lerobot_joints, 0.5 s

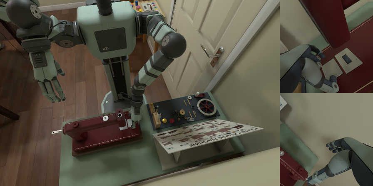R joints 161 38 65 111 78 -24 -21, 438 -186 478, 0 0 -100, 100 0 0, 81, tips 13 -10 103, 18 89 104, 3 90 105, -11 90 102. L joints 110 4 35 116 23 42 14, 453 11 74, 1 -33 -94, -100 -2 0, 34, tips 11 -7 92, 13 -70 92, 5 -37 55, -8 -35 48. Torso joints 783. Base. Camera 750 -7 849, -52 13 -85, 24 97 0
{"right_j1.pos": 161.3, "right_j2.pos": 38.1, "right_j3.pos": 64.7, "right_j4.pos": 110.9, "right_j5.pos": 77.7, "right_j6.pos": -23.5, "right_j7.pos": -20.6, "right_grip.pos": 100, "right_thumb_x.pos": 12.5, "right_thumb_y.pos": -10.3, "right_thumb_z.pos": 103.3, "right_index_x.pos": 17.8, "right_index_y.pos": 89.0, "right_index_z.pos": 104.3, "right_middle_x.pos": 3.3, "right_middle_y.pos": 89.6, "right_middle_z.pos": 105.3, "right_ring_x.pos": -10.5, "right_ring_y.pos": 89.9, "right_ring_z.pos": 102.2, "left_j1.pos": 109.7, "left_j2.pos": 4.5, "left_j3.pos": 34.8, "left_j4.pos": 116.3, "left_j5.pos": 22.9, "left_j6.pos": 42.3, "left_j7.pos": 13.6, "left_grip.pos": 43, "left_thumb_x.pos": 10.7, "left_thumb_y.pos": -6.7, "left_thumb_z.pos": 91.8, "left_index_x.pos": 13.2, "left_index_y.pos": -70.1, "left_index_z.pos": 91.9, "left_middle_x.pos": 5.1, "left_middle_y.pos": -37.3, "left_middle_z.pos": 55.1, "left_ring_x.pos": -8.4, "left_ring_y.pos": -34.9, "left_ring_z.pos": 48.2, "t1.pos": 782.6, "forward.pos": 0.0, "left.pos": 0.0, "turn_left.pos": 0.0}

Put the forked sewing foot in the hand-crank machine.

{"right_j1.pos": 161.3, "right_j2.pos": 38.1, "right_j3.pos": 64.7, "right_j4.pos": 110.9, "right_j5.pos": 77.7, "right_j6.pos": -23.5, "right_j7.pos": -20.6, "right_grip.pos": 100, "right_thumb_x.pos": 12.5, "right_thumb_y.pos": -10.3, "right_thumb_z.pos": 103.3, "right_index_x.pos": 17.8, "right_index_y.pos": 89.0, "right_index_z.pos": 104.3, "right_middle_x.pos": 3.3, "right_middle_y.pos": 89.6, "right_middle_z.pos": 105.3, "right_ring_x.pos": -10.6, "right_ring_y.pos": 89.9, "right_ring_z.pos": 102.2, "left_j1.pos": 110.8, "left_j2.pos": 4.7, "left_j3.pos": 35.2, "left_j4.pos": 116.9, "left_j5.pos": 23.6, "left_j6.pos": 41.8, "left_j7.pos": 14.2, "left_grip.pos": 40, "left_thumb_x.pos": 12.4, "left_thumb_y.pos": -8.5, "left_thumb_z.pos": 91.1, "left_index_x.pos": 13.3, "left_index_y.pos": -69.5, "left_index_z.pos": 92.0, "left_middle_x.pos": 5.1, "left_middle_y.pos": -36.3, "left_middle_z.pos": 62.2, "left_ring_x.pos": -8.3, "left_ring_y.pos": -33.4, "left_ring_z.pos": 55.1, "t1.pos": 782.7, "forward.pos": -0.1, "left.pos": 0.0, "turn_left.pos": 0.0}
